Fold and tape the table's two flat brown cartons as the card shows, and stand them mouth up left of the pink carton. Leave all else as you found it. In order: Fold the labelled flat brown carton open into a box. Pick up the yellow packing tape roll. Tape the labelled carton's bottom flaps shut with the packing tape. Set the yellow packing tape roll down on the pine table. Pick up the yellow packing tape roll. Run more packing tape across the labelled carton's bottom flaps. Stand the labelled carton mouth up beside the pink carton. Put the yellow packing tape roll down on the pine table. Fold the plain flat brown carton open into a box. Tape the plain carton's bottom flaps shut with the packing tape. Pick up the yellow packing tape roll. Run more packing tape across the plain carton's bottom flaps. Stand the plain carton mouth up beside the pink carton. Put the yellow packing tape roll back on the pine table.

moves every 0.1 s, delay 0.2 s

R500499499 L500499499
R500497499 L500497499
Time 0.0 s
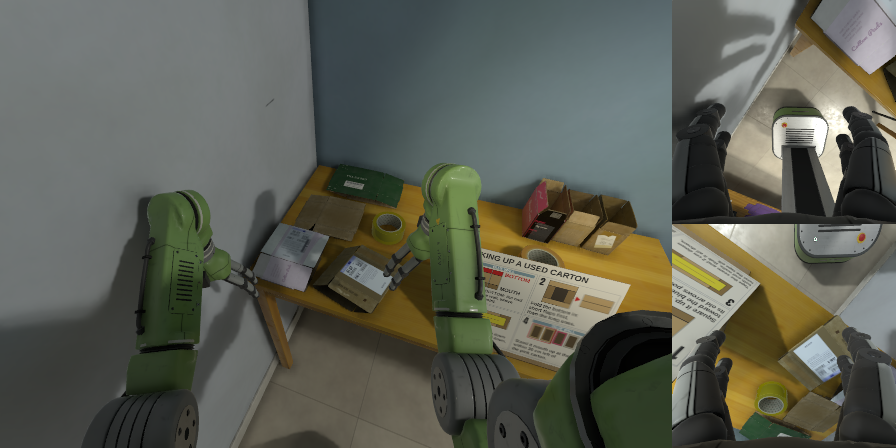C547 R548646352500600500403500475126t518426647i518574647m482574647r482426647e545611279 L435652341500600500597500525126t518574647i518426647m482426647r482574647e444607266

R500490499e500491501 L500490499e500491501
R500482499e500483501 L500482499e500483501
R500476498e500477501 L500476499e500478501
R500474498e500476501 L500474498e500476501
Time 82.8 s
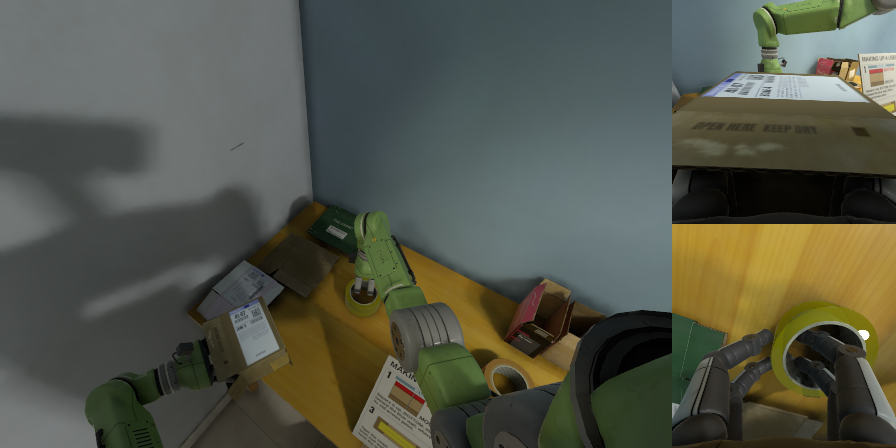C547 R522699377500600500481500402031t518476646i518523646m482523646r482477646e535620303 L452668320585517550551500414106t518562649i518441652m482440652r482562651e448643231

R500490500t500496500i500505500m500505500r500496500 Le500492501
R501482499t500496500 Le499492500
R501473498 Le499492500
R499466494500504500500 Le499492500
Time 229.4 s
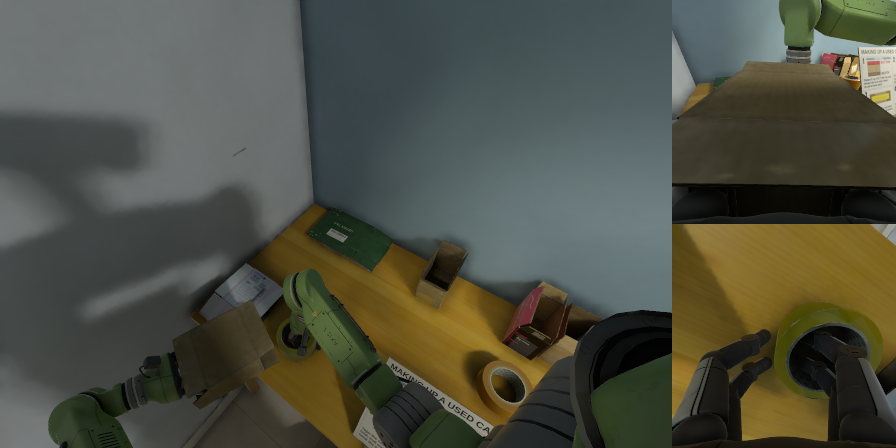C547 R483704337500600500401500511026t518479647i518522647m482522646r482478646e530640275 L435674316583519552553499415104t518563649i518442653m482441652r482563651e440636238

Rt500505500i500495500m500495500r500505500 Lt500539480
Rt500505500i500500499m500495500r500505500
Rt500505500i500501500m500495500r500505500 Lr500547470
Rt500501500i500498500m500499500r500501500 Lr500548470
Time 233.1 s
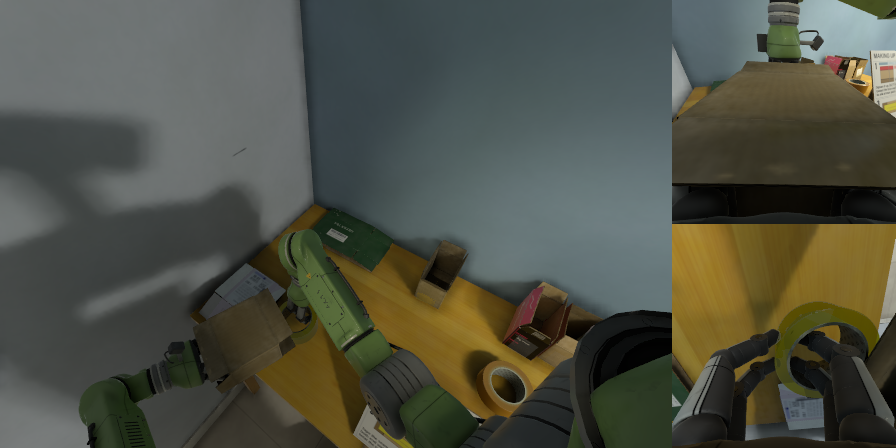C547 R481684349501600500435501424011t519489645i518515646m482514646r482488645e524630286 L444674323583518553554499416106t518564649i518442653m482441652r482563651e442637237

R489487497500486500500
R494488500499486500500 Lt500535481
R507484509499487501500
R520480516500488501500
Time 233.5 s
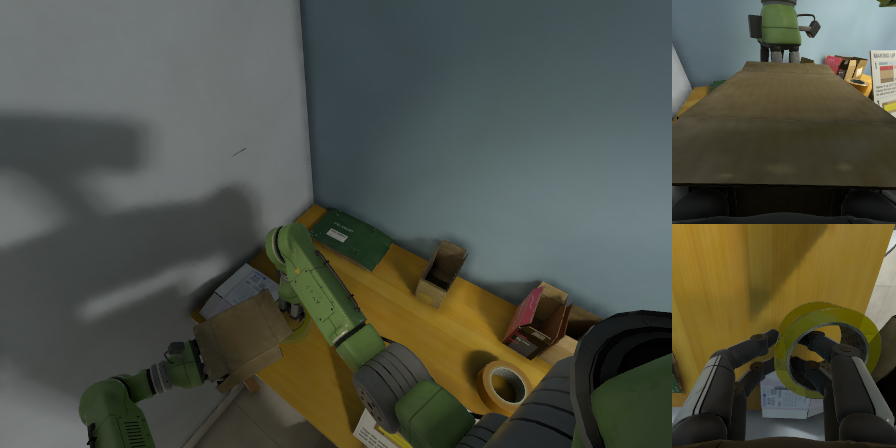C547 R476679349501600500450501413011t519489645i518515646m482514646r482488645e522627286 L444674323583518553554498416106t518564649i518442653m482441652r482563651e442637237

R521469516500490500500
R516458510500494500500
R509450505500497500500 Lt500538481
R502450500 Lt500539481
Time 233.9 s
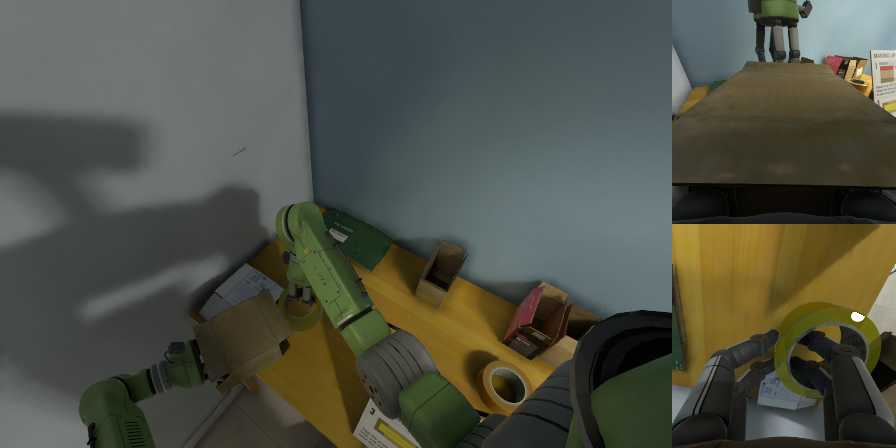C547 R483665355499600500466500406011t519489645i518515646m482514646r482488645e523620290 L444674323583518553554498416103t518562649i518443653m482441652r482564651e442637237

R491467493 L500499499
R484489489
R487508491
R494518496
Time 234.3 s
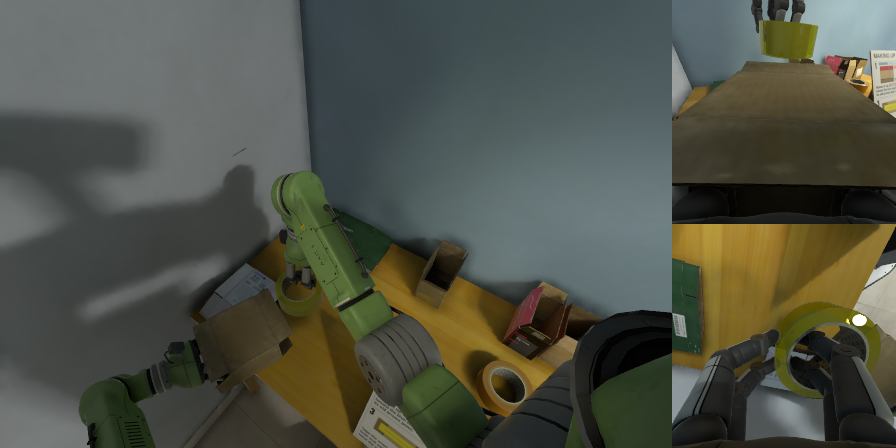C547 R480652353500600500467500406011t519489645i518515646m482514646r482488645e521613291 L444674323583518553554499416107t518565649i518442653m482441652r482563651e442637238

R496519496
R495517495
R492514493 Lt499536481
R491511492 Lt499535481
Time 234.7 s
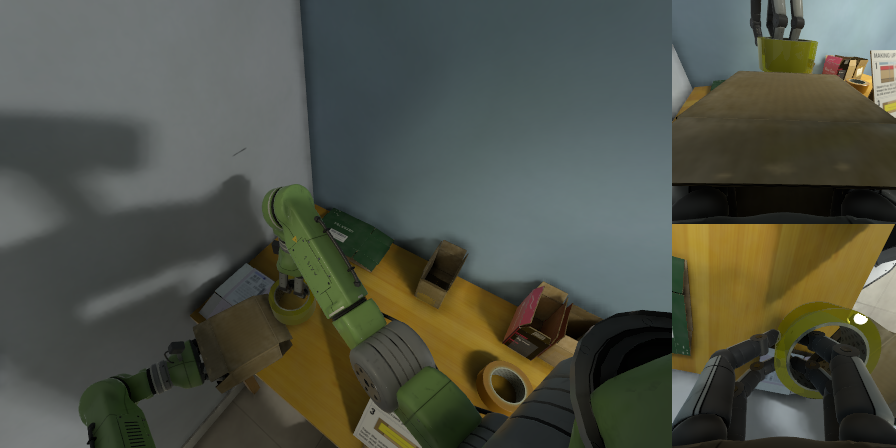C547 R477660351500600500467500406011t519489645i518515646m482514646r482488645e520618290 L444674323583518553554498416107t518565649i518442653m482441652r482563651e442637237

R493510492
R499510495500499500500
R510510504500491501500
R520512511500483501500
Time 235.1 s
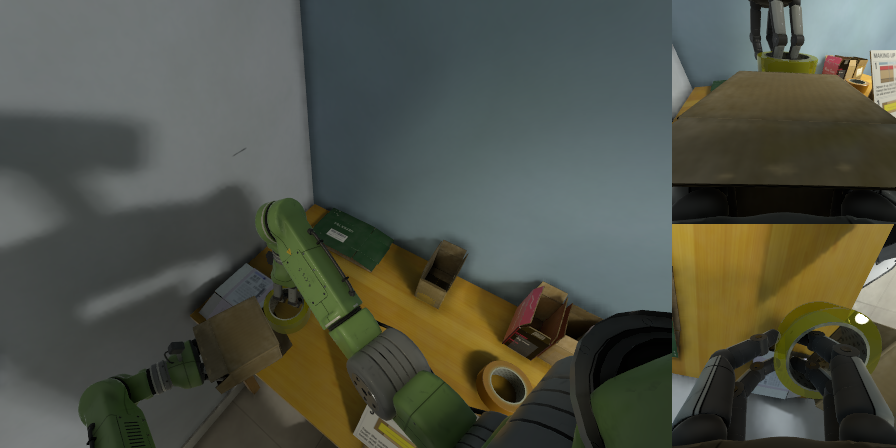C547 R475665349500600500468500405011t519489645i518515646m482514646r482488645e520621289 L444674323583518553554499416105t518563649i518442653m482441652r482563651e442637237

R518513509500487500500
R509513501
R495507493 Lt500537481
R485501488
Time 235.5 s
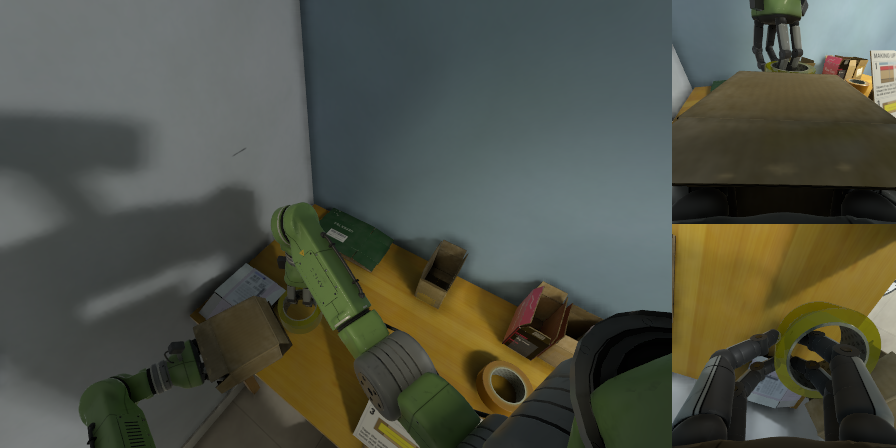C547 R480671352500600500484500401011t519489645i518515646m482514646r482488645e522623289 L444674323583518553554498416105t518563649i518442653m482441652r482563651e442637237

R482498487
R485498489
R492499493
hold
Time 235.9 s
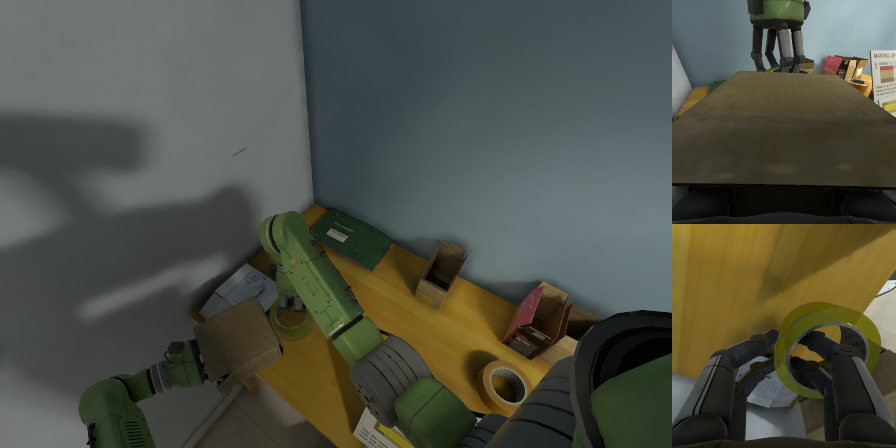C547 R474672348501600501483501401011t519488645i518515646m482514646r482488645e520624287 L444674323583518553554499416106t518564649i518442653m482441652r482563651e443637238

hold
hold
R493499498499479501500
R486499497499458501500
